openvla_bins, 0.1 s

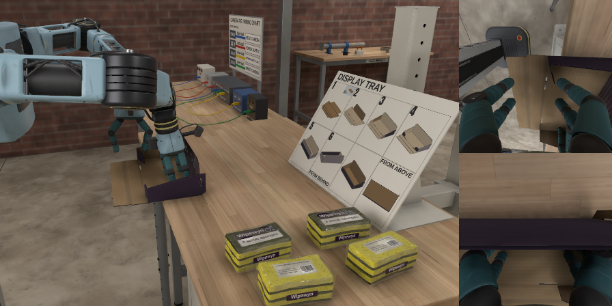R -140 64 1069, 13 91 39, 30 34 -89, 95, tips 18 -56 131, 19 56 131, -19 56 131, -19 -56 131. L -287 -19 1165, 0 99 15, 95 -5 30, 64, tips 19 40 131, 19 -40 131, -19 -41 131, -19 41 131. Base. Camera 460, -1 -93 -36

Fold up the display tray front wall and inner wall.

128 128 128 128 128 128 218 128 128 128 128 128 128 128 128 128 128 128 128 120 127 130 113 125 127 97 128 126 128 128 130 128 128 130 128 128 126 128 128 128 128
